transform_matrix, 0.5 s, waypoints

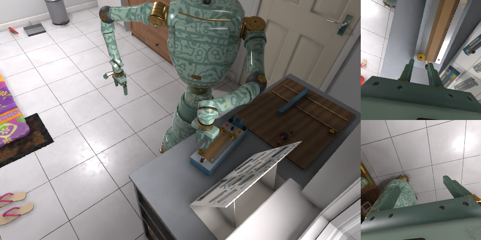R 103 -523 682, 0 0 -100, -56 -83 0, 110. L 589 132 931, 0 -1 -100, 40 92 -1, 35. Base. Camera 1263 192 1798, -66 -16 -73, -27 96 3
right matrix: 0.828 -0.560 0.002 0.103 -0.560 -0.828 -0.001 -0.523 0.003 0.000 -1.000 0.682; gripper: 0.110
left matrix: -0.918 0.396 -0.005 0.589 0.396 0.918 -0.005 0.132 0.002 -0.007 -1.000 0.931; gripper: 0.035
base: 0.000 0.000 0.000

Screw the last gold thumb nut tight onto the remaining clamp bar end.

right matrix: 0.828 -0.560 0.003 0.103 -0.560 -0.828 -0.001 -0.523 0.003 0.000 -1.000 0.682
left matrix: -0.917 0.398 -0.005 0.590 0.398 0.917 -0.003 0.132 0.003 -0.005 -1.000 0.931
base: -0.051 0.036 -0.001
